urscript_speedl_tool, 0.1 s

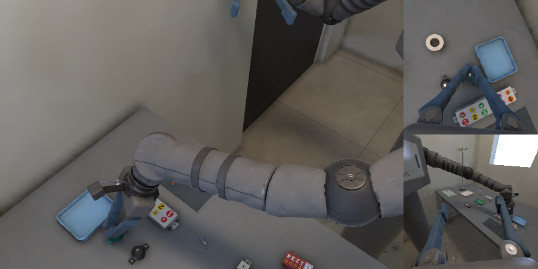R 139 515 785, 11 7 -99, -96 -23 -12, 124. L -202 795 390, -48 86 -16, -31 0 95, 4. Camera 831, 0 77 64, 100 1 0

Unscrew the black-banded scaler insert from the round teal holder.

speedl(in_tool([0.000, 0.000, 0.000, 0.00, 0.00, 0.00]), a=5) # right
rq_move(0) # right
speedl(in_tool([-0.002, 0.005, -0.002, 0.25, 0.00, -0.42]), a=5) # left
rq_move(255) # left
